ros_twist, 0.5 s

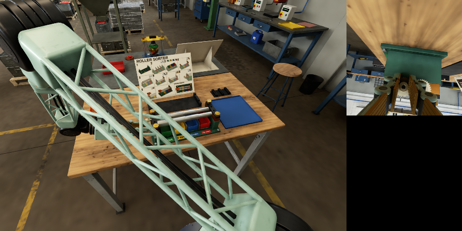R 629 204 98, 0 -94 -34, 100 0 0, 20. Base. Head -15 45. Camera 59 189 738, 68 -18 -71, -26 -97 0

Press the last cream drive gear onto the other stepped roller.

twist: {linear: {x: -0.001, y: 0.009, z: 0.000}, angular: {x: 0.00, y: 0.00, z: 0.00}}
gripper: {position: 0.035}
cmd_vel: {linear: {x: 0.000, y: 0.000}, angular: {z: 0.000}}
head: {pan: 0.00, tilt: 0.00}
